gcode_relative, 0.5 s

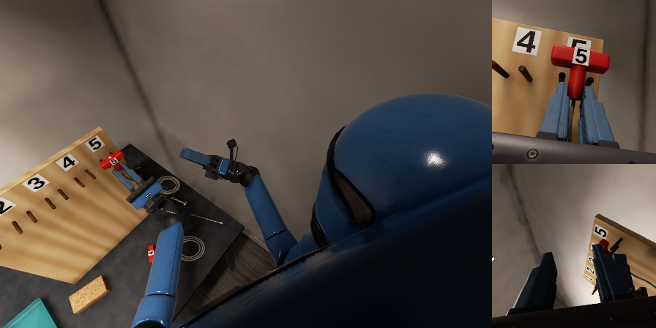R 522 -169 399, 54 65 54, 71 0 -71, 42. L 613 8 372, 78 21 59, 26 -97 0, 16. Base. Camera 88 -46 919, 46 -37 -81, -63 -78 0

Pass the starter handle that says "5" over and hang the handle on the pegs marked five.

T2 G91 G1 X24.4 Y5.8 Z-4.4 A0.0 B0.0 C0.0 S0.0
